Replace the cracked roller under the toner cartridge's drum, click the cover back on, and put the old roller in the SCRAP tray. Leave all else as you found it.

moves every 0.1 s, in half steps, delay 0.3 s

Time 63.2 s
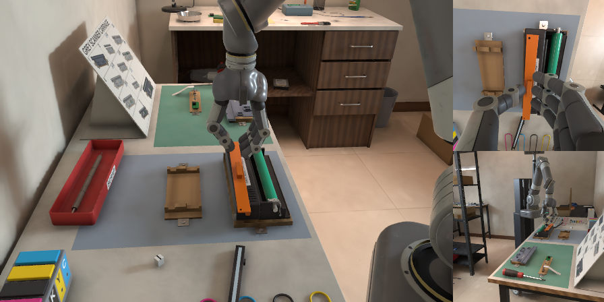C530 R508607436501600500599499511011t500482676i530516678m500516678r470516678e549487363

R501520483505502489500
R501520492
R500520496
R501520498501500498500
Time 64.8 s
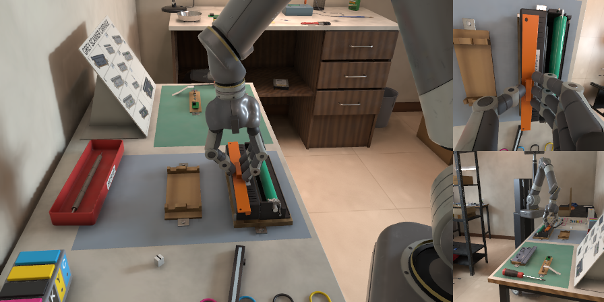C530 R508617432512599506599488509009t500482676i530513679m500514679r470514679e544489362

Rt500525488i500487494m500485495r500486493
Rt500533482i500482492m500482493r500480491
Rt500531483i500481491m500482492r500481491
hold
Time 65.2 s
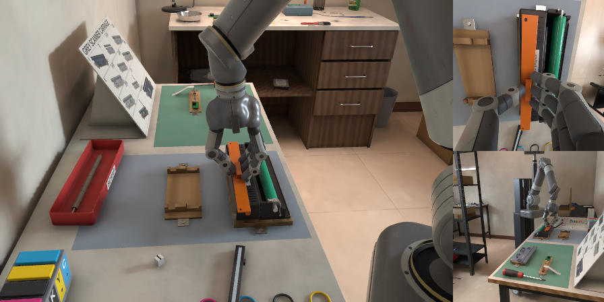C530 R509617432512599506599488509007t500483675i530512679m500513678r470512679e544489362

hold
R500494500t500529484
R500484500
R507472503
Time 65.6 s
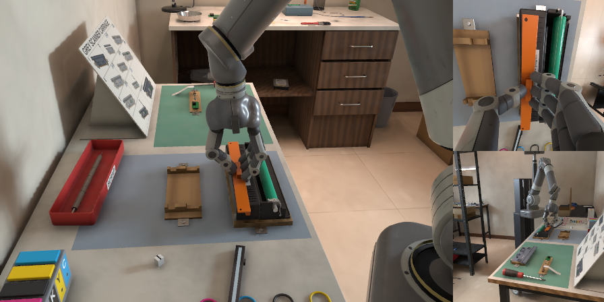C530 R509617432512599506599488509005t500485674i530512679m500513678r470512679e544489362

R518468508498500499500
R534476517496498500500
R547490523496496500500
R551500523496498500500
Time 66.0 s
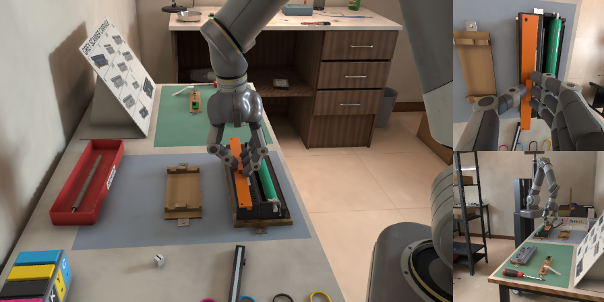C530 R510612432512599505599488509005t500485674i530512679m500513678r470512679e547487361

R546504520496498498500
R528510515496498498500
R512516508
R502512501
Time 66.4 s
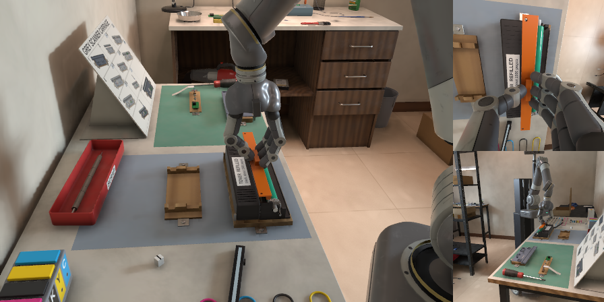C530 R520611436511599503599488511005t500485674i530512679m500513678r470512679e550487362

hold
hold
hold
R502506501
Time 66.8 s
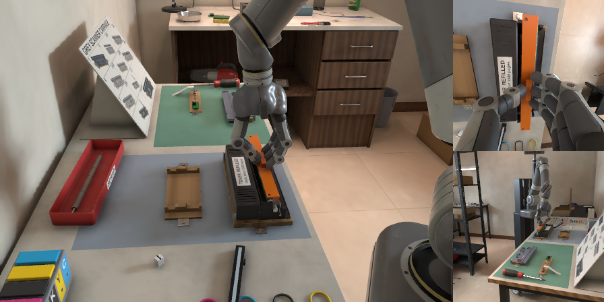C530 R522613438512599501599488512005t500485674i530512679m500513678r470512679e549487364

R502512501
R500512500
R496508498
R498504499t500528485i500480490m500481491
R499504502
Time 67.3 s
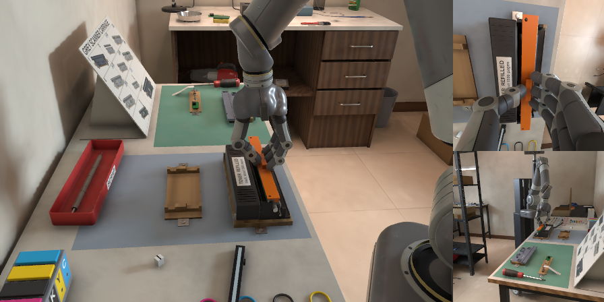C530 R522615438512599502599488512005t500485674i530512679m500513678r470512679e548488365

R500504504
R499504506
R499504506
hold
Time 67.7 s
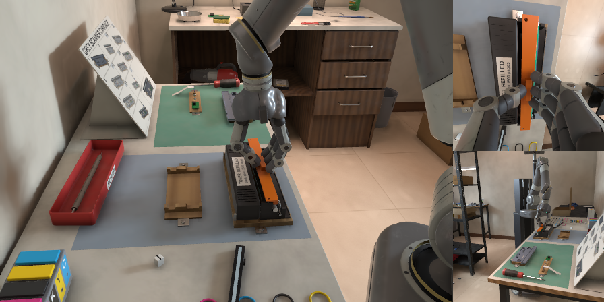C530 R522616438512599501599488512005t500485674i530512679m500513678r470512679e548488365

hold
R499502502
R500504500
hold
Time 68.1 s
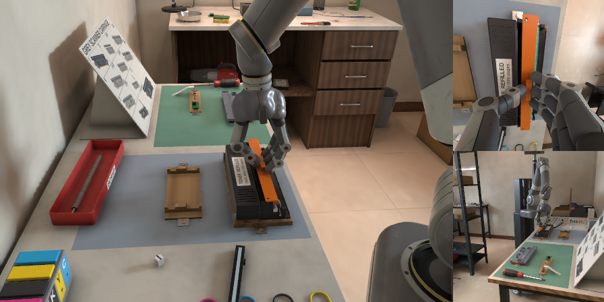C530 R522616438512599501599488512005t500484674i530512679m500513678r470512679e547489366

R498502499
hold
hold
R500506500
R500512500
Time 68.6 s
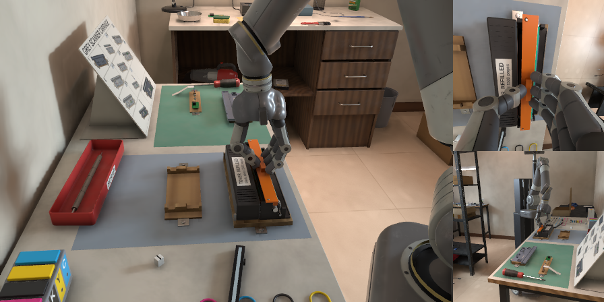C530 R522617438512599501599488512005t500485674i530512679m500513678r470512679e547489366

R500514500
R500520500
R500524500t500529484i500481491m500482492
R499528502
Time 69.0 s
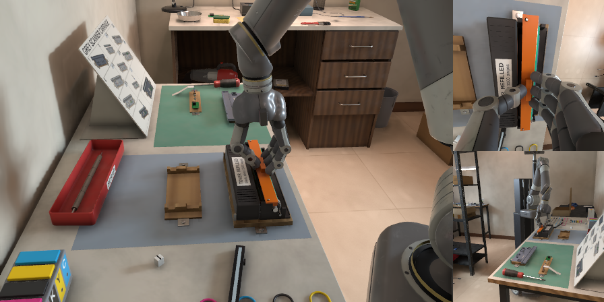C530 R522617438512599502599488512005t500485674i530512679m500513678r470512679e547489366

R499530502
hold
hold
R500520500
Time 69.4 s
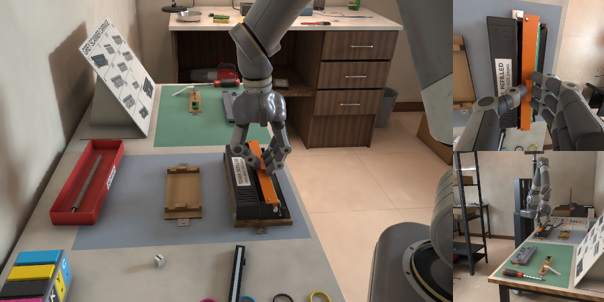C530 R522618438512599502599488512005t500486674i530513678m500514678r470513678e546489367

R500512500
R500504500
R502496501
R502494501
hold
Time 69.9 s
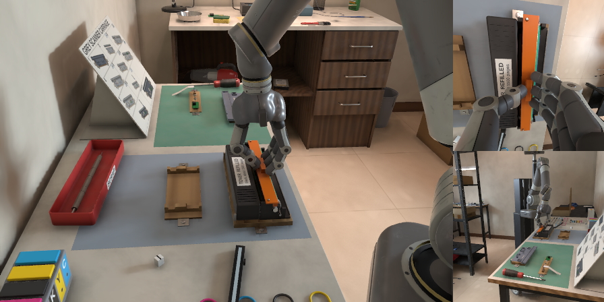C530 R522618438512599502599488512005t500486674i530513679m500514678r470513678e547489366

hold
R500496500t500515493i500490496m500490496r500490496
R500498500t500501500i500501500m500499500r500500501
Rt500498500i500502500m500501500r500502500
R500496500t500500499i500501500r500500499
R500488500t500499499i500501500m500501499r500501499
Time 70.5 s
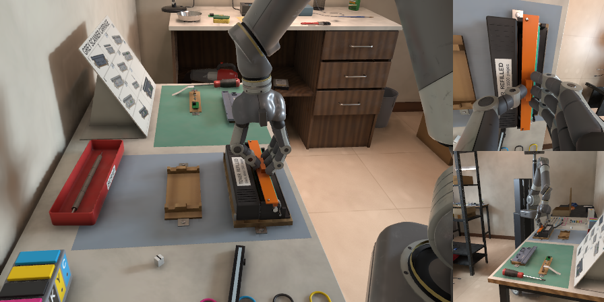C530 R522617438512599501599488512006t500485674i530513679m500514678r470513679e547489366

R502476501t500501500m500499500r500500499
R505462502499500506500t500491501i500511500m500509500r500511500
R510454502497500516500t500481501i500519499m500518500r500519500
R520458505497500527500t500478501i500521499m500521500r500522500
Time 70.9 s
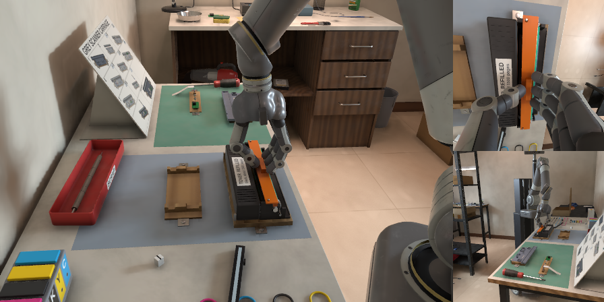C530 R522615438512599502599488512009t500483674i530514679m500516678r470514678e548488365

R527466508495500535500t500485501
R531474509493500541500i500508500
R533480508493500545500t500496500
R533482508495500546500t500498500
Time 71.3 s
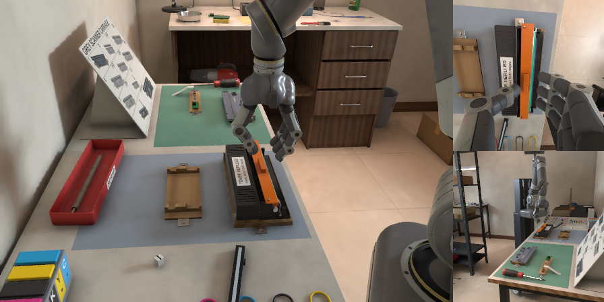C530 R525606439497600500599503512045t500465675i530533678m500533678r470534678e561483362

R533482510493500545500
R531484509495500541500
R525486509494500537500
R517490506497500527500
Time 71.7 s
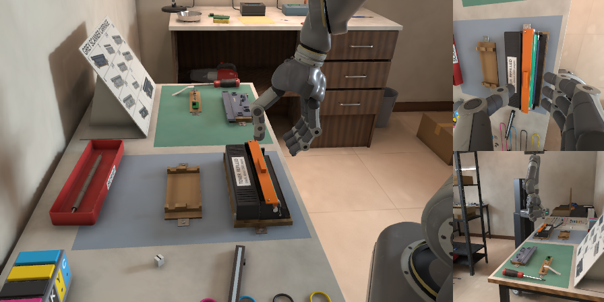C530 R530602441468595496594532511054t500460676i530538678m500538678r470538678e568482362

R511494505499500517500
hold
hold
hold
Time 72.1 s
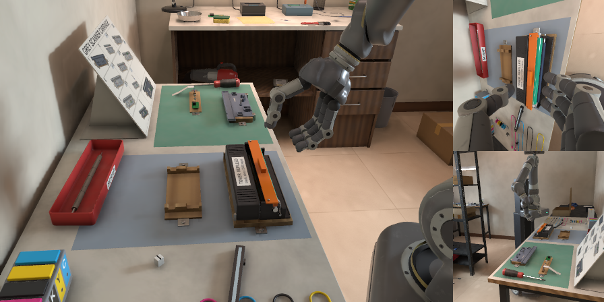C530 R536598443443582494581557510054t500460676i530538678m500538678r470538678e572483368

hold
hold
hold
hold
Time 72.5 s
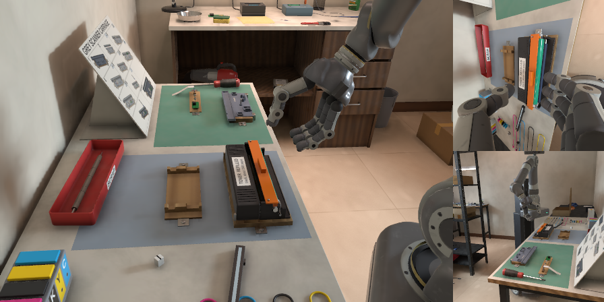C530 R536598443442581493580559510054t500460676i530538678m500538678r470538678e571483368

hold
hold
hold
hold
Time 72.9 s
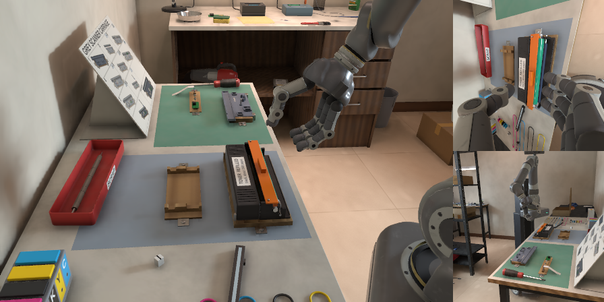C530 R536598443442581493580559510054t500460676i530538678m500538678r470538678e571483368

hold
hold
hold
hold
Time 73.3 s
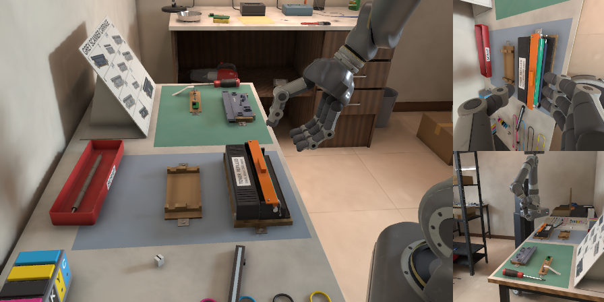C530 R536598443442581493580559510054t500460676i530538678m500538678r470538678e571483368

done
